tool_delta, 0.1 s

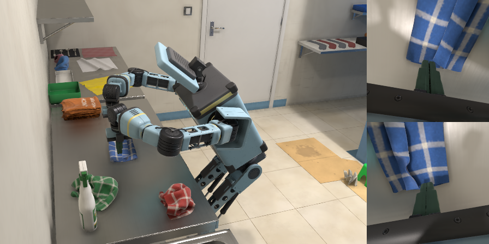R -335 933 1707, 1 100 1, -95 1 -32, 0. L -271 932 1474, -1 100 5, 95 0 31, 0. Base. Camera 1887, 2 46 89, 100 -3 0

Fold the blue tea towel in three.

R502500507499500500501 L503496507500500500500 B500500500
